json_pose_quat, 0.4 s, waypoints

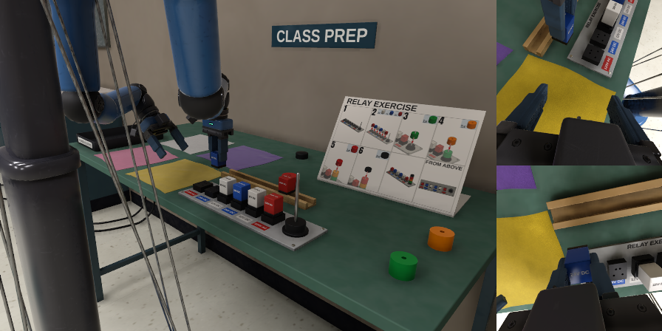R 419 119 95, 1 0 -100, 0 -100 0, 33. L 333 244 107, 17 -65 -74, -97 -26 0, 94. Base. Camera -299 -753 436, 66 68 -31, 72 -70 1
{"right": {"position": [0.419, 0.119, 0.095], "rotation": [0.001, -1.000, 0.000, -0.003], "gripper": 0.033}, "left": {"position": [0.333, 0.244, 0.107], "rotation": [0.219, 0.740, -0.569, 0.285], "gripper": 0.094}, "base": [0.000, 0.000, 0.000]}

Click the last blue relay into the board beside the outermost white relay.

{"right": {"position": [0.369, 0.073, 0.096], "rotation": [0.000, -1.000, 0.000, -0.001], "gripper": 0.000}, "left": {"position": [0.333, 0.243, 0.107]}}
